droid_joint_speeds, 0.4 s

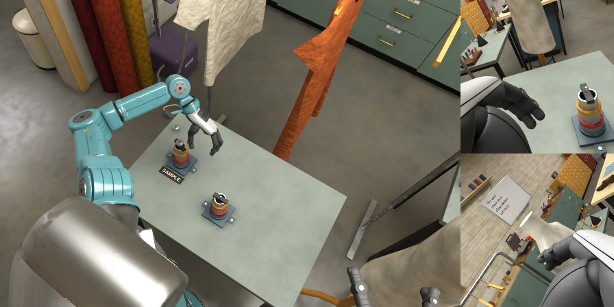R joints 97 44 -39 128 -123 80 -32, 427 -103 744, 46 89 0, 88 -46 -15, 96, tips 15 -12 123, 21 106 124, 4 106 125. L joints -25 57 35 96 101 -81 -37, 299 461 219, -18 -33 -93, -86 50 0, 55, tips 15 -12 124, 24 -82 125, 7 -82 126. Torso joints 471. Base. Camera 149 -106 1247, 20 45 -87, 96 -27 8

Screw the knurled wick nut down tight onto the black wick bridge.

[0.00, 0.00, 0.00, 0.00, 0.00, 0.00, 0.00, 0.00, 0.000, 0.000, 0.000, 0.000, 0.000, 0.000, 0.000, 0.000, 0.000, -0.23, -0.16, 0.57, -0.27, -0.31, 0.08, -0.08, 0.47, 0.000, 0.001, 0.000, 0.000, 0.005, 0.001, 0.000, 0.004, -0.001, 0.000, 0.000, 0.000, 0.000]
